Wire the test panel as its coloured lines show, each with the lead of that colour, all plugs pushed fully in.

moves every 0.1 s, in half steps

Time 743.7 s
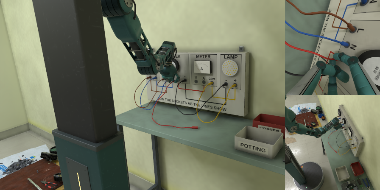C515 R540578606532571562563435542017t500529606i509505652m491505652e505537519

R518498517i487492492m511493492
R520498521t500500499i484491491m514492492
R521498523i483490491m516491492
hold
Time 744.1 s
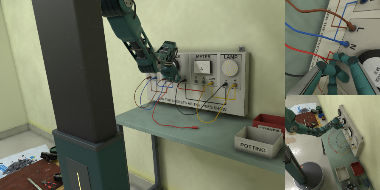C515 R541578607532572562563435543016t500529605i509505652m491505652e506536521

hold
R511498513
R507498508
R504500505
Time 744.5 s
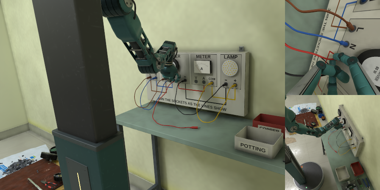C515 R541578607532571562563435542016t500529605i509505653m491505653e506536520

R502498501
R500498500
hold
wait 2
Ri510506499m490506499
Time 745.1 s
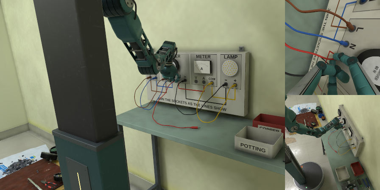C515 R541578606532571563563434542016t500529605i509505653m491505653e505537519

hold
R502500501
Rt500500501i508505501m491505501
Ri503502501m497502501
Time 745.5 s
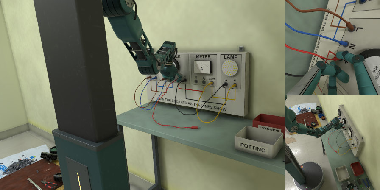C515 R541578607532571563563434542032t500529606i519511652m481511652e505537519

Ri500500501m500500501
Ri499499500m502499500
hold
hold
R484488480
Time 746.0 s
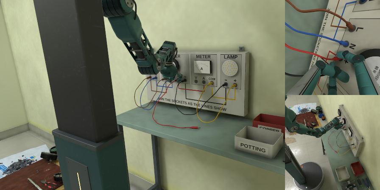C515 R541578606532571563563434542032t500529606i519511653m481511653e505537519

R469476457500502500500
R466474442498510499500
R471480438497518496500
R480494438496526495500
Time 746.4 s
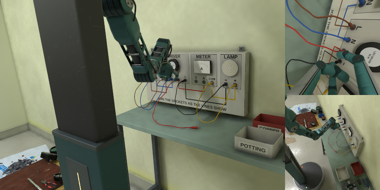C515 R535573594539571559565434537032t500529606i519511653m481511653e500544512

R490508440494532494500
R500520438492536493500
R504530436492536493500
R510540434492536493500
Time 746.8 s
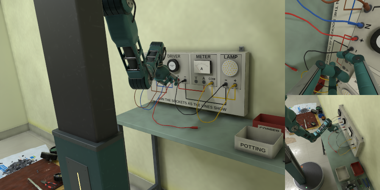C515 R535578581555571544570432523032t500529606i519511653m481511653e494549504

R512546433492536493500
R513552432492536493500
R515556433493536496500
R518560432492536498500
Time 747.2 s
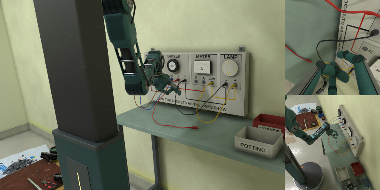C515 R539589566566571524571431508032t500529606i519511653m481511653e491553496

R522562432490536497500
R523564430490536497500
R523564430492536498500
R523566430492534498500
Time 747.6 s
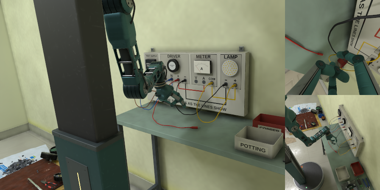C515 R544602551571571502571429494032t500529606i519511653m481511653e489555490

R522564432492534498500
R519556442491530500500
R517544454493524501500
R509526475
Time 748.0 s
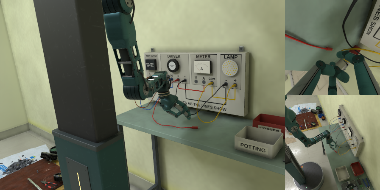C515 R547613540570570484568428485032t500529606i519511653m481511653e490556487

R503510490500504500500
hold
hold
R504522500500502500500
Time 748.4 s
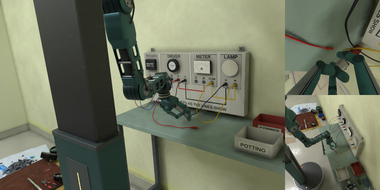C515 R548613539570570484568428484032t500529606i519511653m481511653e490556487

R509542500500504500500
R512546500
R507538499500502500500
R503530499
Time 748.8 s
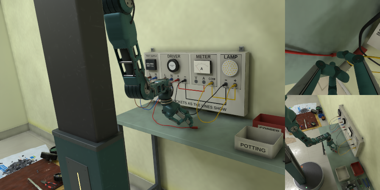C515 R549622539569570482567428483032t500529606i519511653m481511653e491555489

R500524500
R500514500
hold
hold
Ri492495500m508495500
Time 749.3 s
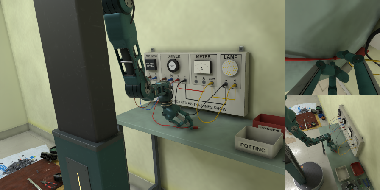C515 R549625539570570482567428483031t500529606i519511653m481511653e492555490

Ri489493499m511494499
Ri488493498m512493498
hold
Ri493496498m506496498
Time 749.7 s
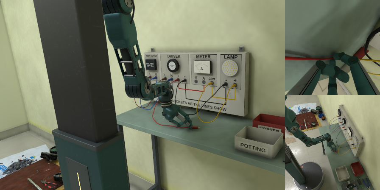C515 R549625539570570482567428483018t500529606i510506653m490506653e491555490

Ri489493496m510494497
Ri485491493m513492494
Ri483490491m516491492
Ri481489487m519489488
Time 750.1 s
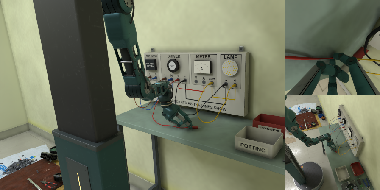C515 R549624539570569482567428483017t500529606i509505654m491505654e491555490

Ri480489487m520488487
hold
hold
R503480499
R503456499
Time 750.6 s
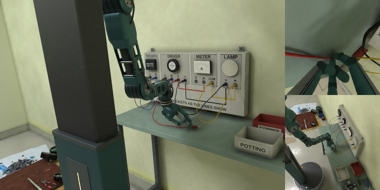C515 R549622539570570482567428483017t500529606i509505654m491505654e491555489

R501440503497494501500
R496438503495488502500
R492440507489478503500
R490444510485470503500
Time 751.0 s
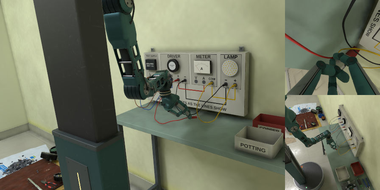C515 R548609540570570487570429494017t500529606i509505654m491505654e490556488

R491446516483468502500
R492446518484468500500
R494448522485466498500
R498452524487466495500
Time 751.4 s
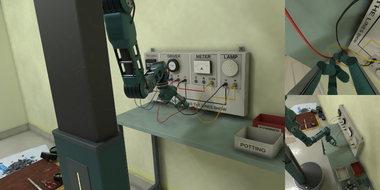C515 R547598544572569497568430519017t500529606i509505654m491505654e490555490

R503454527491466488500
R508458527493468484500
R515462531493468484500
R522464535490466485500
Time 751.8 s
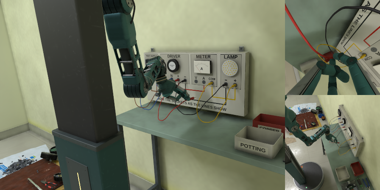C515 R549590551578562511554425538017t500529606i509505654m491505654e490555491

R529468539486466488500
R532470541484468488500
R538470542480470491500
R542470544478470494500
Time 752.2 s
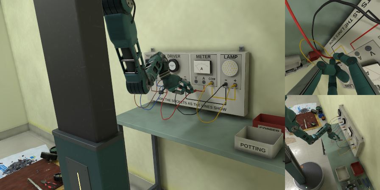C515 R556583560578558521538428558017t500529606i509505654m491505654e492553497

R543470545476472498500
R543472545475474500500
R537476539478480502500
R531482531483486502500
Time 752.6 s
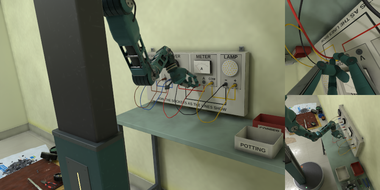C515 R565578568574562524527439574017t500529606i509505654m491505654e498547508

R516490516490492501500
R506496506
hold
R498500499502500501500
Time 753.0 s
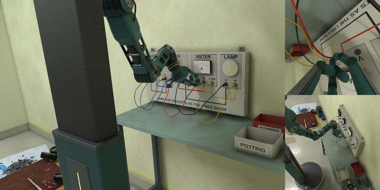C515 R566577570574563524525441577017t500529606i509505654m491505654e500544511

hold
R500500500
hold
R503500502
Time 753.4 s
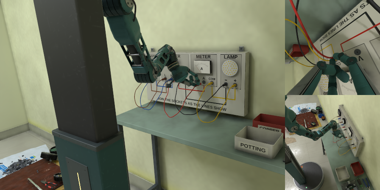C515 R566577570573564525525441577017t500529606i509505654m491505654e500544511

R511500513
R519498522
R520498525
R515500518
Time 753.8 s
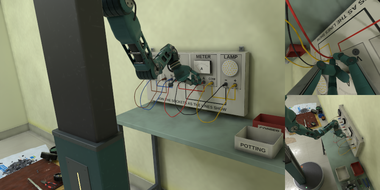C515 R569577574573563525525441577017t500529606i509505654m491505654e503542514

R509500512
R508498509
hold
hold
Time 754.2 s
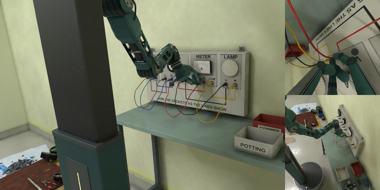C515 R570577575573563525525441577017t500529606i509505654m491505654e504540516

hold
hold
hold
R504500505503498502500
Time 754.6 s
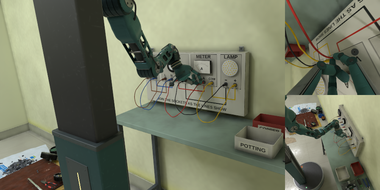C515 R570577575573564525526441577017t500529606i509505654m491505654e504540516

R508500507508498507500
R509500505514500515500
R510498503521500523500
R511498501525500528500
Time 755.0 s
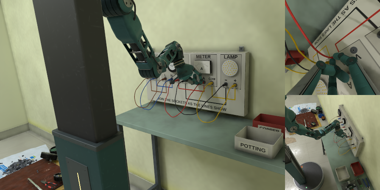C515 R571577575565569532533437570017t500529606i509505654m491505654e506540514

R510498503528500527500
R510498503530500528500
R510500503527498529500
R508500502523498524500
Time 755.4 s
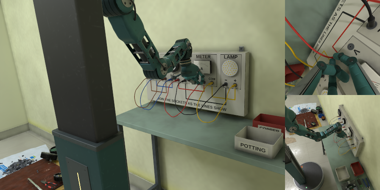C515 R572577576550573545546433558017t500529606i509505654m491505654e511541510

R508498502518500517500
hold
R504500505
hold
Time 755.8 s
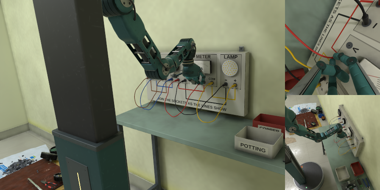C515 R572577575547573549550432554017t500529606i509505654m491505654e513541508

hold
hold
hold
hold
Rt500500499i507504501m493504501
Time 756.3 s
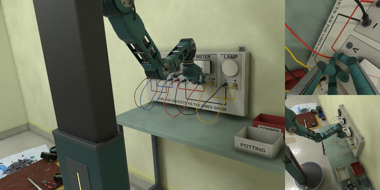C515 R572577575547573549550432554017t500529606i509505654m491505654e513541508

Ri510506500m490506500
Rt500500499i510506499m490506499
Ri509505500m491505500
Ri503502499m497502499
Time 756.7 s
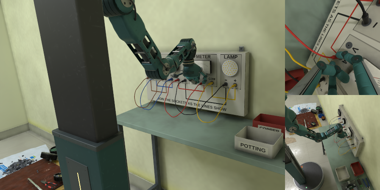C515 R573577576547573550550432554031t500529605i518511653m482511653e514541508

Rt500500501i500500499m500500499
hold
Rt500500501
hold
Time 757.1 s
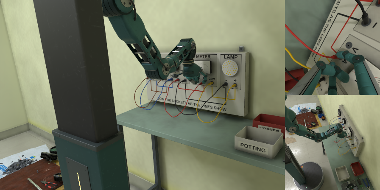C515 R572577576547573550550432554032t500529606i519511653m481511653e514541508

hold
R497506496
R494512494499500502500
R496510495
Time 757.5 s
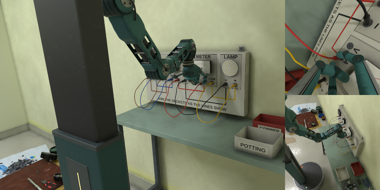C515 R572578576547573549550432554032t500529606i519511653m481511653e513541508

R498504499
R500502500
hold
Ri492495500m508495500
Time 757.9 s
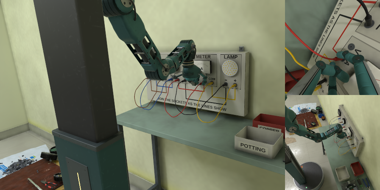C515 R572579575546574549550432554032t500529606i519511653m481511653e513542508

Ri489493499m511493499
Ri488493498m512493498
hold
Ri493496498m508496498
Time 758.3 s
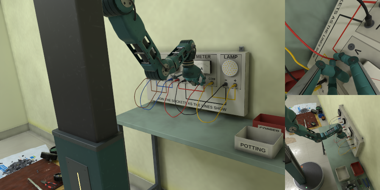C515 R572579575546574549550432554018t500529606i510506653m490506653e513542508

Ri490494496m511494496
Ri486492494m514492494
Ri484490491m517490490
Ri481489488m519489487
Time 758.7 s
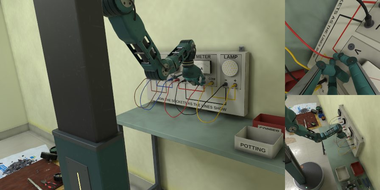C515 R572579575546574549550432554016t500529606i509505654m491505654e513542508

Ri481489487
hold
hold
R500496500
R500494500
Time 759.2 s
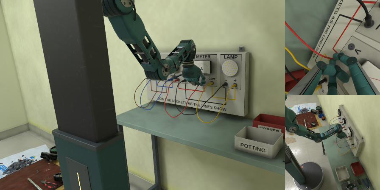C515 R572579575546574549550432554016t500529606i509505654m491505654e513542508

R504494505
R507496508
R509496512i495497495m505497495
R514496515i493496494m507496494
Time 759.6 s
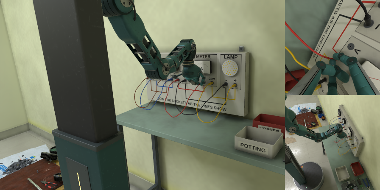C515 R572578576546574549551433554016t500529606i509505653m491505653e514541508

R515496518i492495493m508495493
R517498519i488493491m512493491
R520498521t500500499i485492491m515491491
R522498522i485491493m515491493
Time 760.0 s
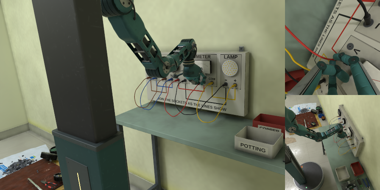C515 R573578576545575548551434555017t500529606i509505651m491505651e515539510

hold
hold
R511498513
R507498508
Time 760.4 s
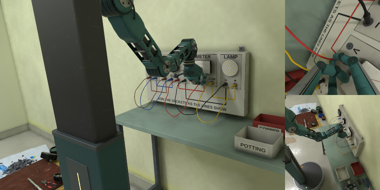C515 R573578577546574549551433555016t500529605i509505652m491505652e515539510

R503498504
R500498500
hold
hold
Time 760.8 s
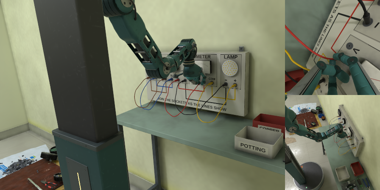C515 R573578577546574549550433554016t500529605i509505653m491505653e514540509

hold
hold
Ri510506499m490506499
hold
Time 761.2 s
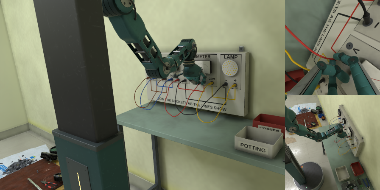C515 R573578577546574549550432554020t500529605i511506652m489507652e514540509

hold
Rt500500501i508505501m492505501
Ri503502501m497502501
Ri500500501m500500501
hold
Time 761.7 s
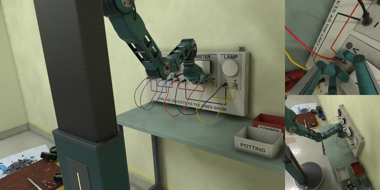C515 R573578577546574549550432554033t500529606i520511653m480511653e514540509

hold
hold
R484490484505500496500
R467480465509500492500
R456476452513500489500
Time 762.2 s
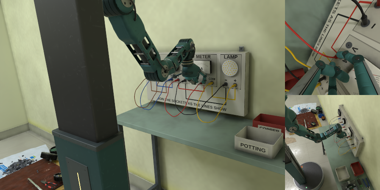C515 R570576574548571552548429552032t500529606i519511653m481511653e511544505

R453478448517500486500
R448484446517500486500
R444488441514500487500
R442488440510500490500
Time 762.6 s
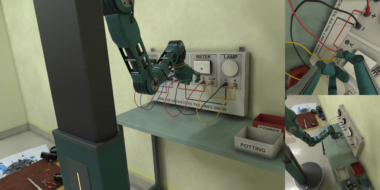C515 R560572563554560559541420544032t500529606i519511653m481511653e499553491

R442488440508500493500
R447488443
R455490449
R475496472501500498500
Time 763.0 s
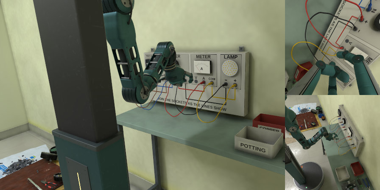C515 R549569551556556561539417540032t500529606i519511653m481511653e489557479

R492500491
hold
hold
hold
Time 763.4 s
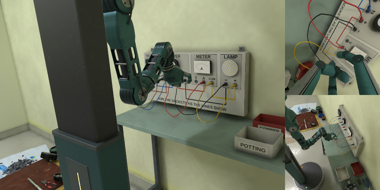C515 R548569550556555561538417540032t500530606i519511653m481511653e487558477

Rt500487523i497498500m504498500
Rt500455543i501501500m499501500
Rt500449539i507504499m493504499
Rt500456521i512507499m487507499
